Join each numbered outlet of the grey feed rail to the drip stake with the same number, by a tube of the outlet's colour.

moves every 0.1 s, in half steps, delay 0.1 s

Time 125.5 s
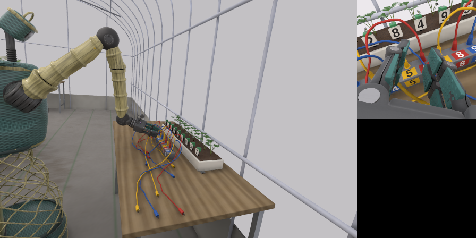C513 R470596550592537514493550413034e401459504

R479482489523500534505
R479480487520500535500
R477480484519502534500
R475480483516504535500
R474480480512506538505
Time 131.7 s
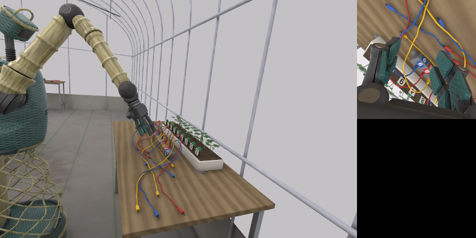C513 R469574487550586509435531570060e357439504

R534450562524548478500e483470432
R522446544524552482500e481470428
R509448513519554486500e481474430
R497458472513556491500e484480434
R490474439508560497500e493488445
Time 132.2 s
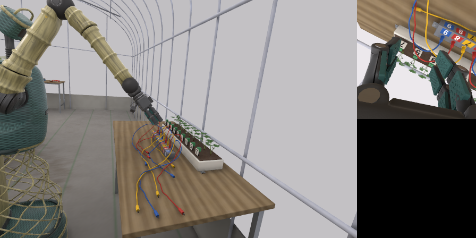C513 R475561497566575496480523595060e353432487

R488500437510562503500e513500453
R491528467519560510500
R494548501525556516500
R493556525528550521500
R490554539530544521500
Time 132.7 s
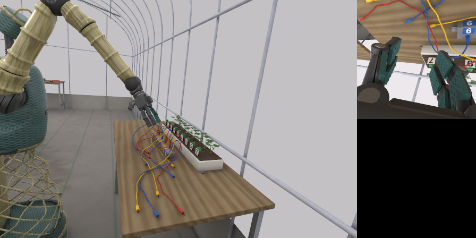C513 R473566488550583476532509594060e362436475

R486548545528542523500
R480540544528538525500
R478534544526534525500
R478526542524530524500
R478520542522526524500
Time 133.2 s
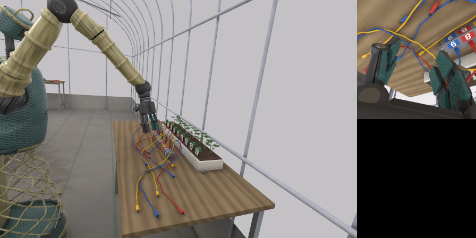C513 R468577500523596484563498577060e375445464

R480514538520522522500
R483512530518518518500
R485506527515514515500
R488502521511512513500e517520473
R492500515507508509500
